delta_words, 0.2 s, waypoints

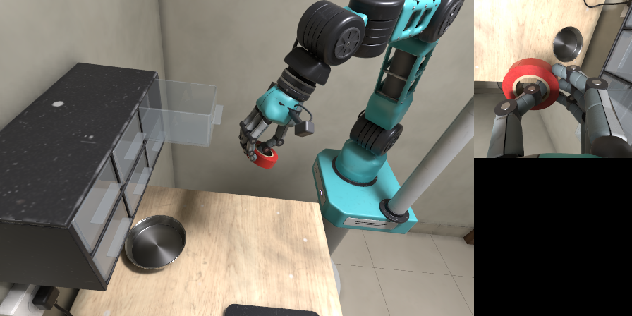R 65 331 382, -38 91 -16, -88 -41 -26, 9, tips 0 -12 121, 19 6 123, 0 12 123, -19 7 123. Camera 679, 7 68 73, 100 -10 0

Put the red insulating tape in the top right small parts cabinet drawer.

R left 50 up 90 away 30 tipnear 7 cw 9 tipleft 6 close 9t500509496i500496498m500493498r500496498
